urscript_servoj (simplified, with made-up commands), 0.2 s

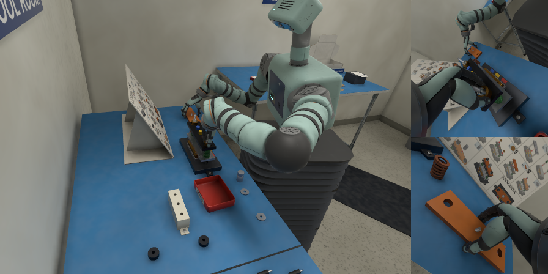R joints 9 35 2 128 67 -100 38, 430 -279 14, 0 0 -100, 96 28 0, 61, tips 13 2 105, 17 76 105, 3 76 106. L joints 76 79 -69 133 107 -51 3, 379 131 120, -1 -1 -100, -20 98 -1, 20, tips 12 -23 104, 20 -56 105, 5 -54 105. Torso joints 204. Base. Camera 464 888 619, -8 -84 -53, -100 5 7
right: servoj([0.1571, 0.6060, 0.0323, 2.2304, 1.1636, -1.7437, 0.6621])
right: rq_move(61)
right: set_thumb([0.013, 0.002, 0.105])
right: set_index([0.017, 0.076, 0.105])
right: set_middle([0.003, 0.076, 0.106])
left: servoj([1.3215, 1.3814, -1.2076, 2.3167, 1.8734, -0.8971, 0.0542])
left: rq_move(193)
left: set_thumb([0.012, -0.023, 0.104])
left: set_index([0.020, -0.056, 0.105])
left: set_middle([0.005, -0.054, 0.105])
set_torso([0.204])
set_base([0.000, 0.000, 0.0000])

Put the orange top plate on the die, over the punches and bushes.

right: rq_move(83)
right: set_thumb([0.013, 0.006, 0.105])
right: set_index([0.017, 0.072, 0.105])
right: set_middle([0.003, 0.071, 0.106])
left: rq_move(187)
left: set_thumb([0.012, -0.022, 0.104])
left: set_index([0.020, -0.057, 0.105])
left: set_middle([0.005, -0.055, 0.105])
set_base([0.000, 0.000, -0.0004])
